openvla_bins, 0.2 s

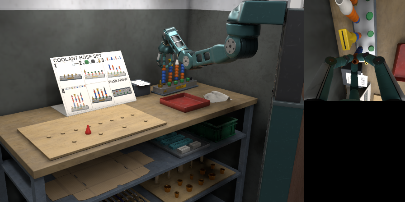R 76 -218 1926, -8 84 53, 8 54 -84, 12, tips 0 -11 151, 13 8 151, -14 8 152. Base. Camera 548, 2 -95 -31

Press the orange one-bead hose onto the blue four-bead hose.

128 128 128 128 128 128 0 128 108 142 154 142 149 103 143 149 128 128 128
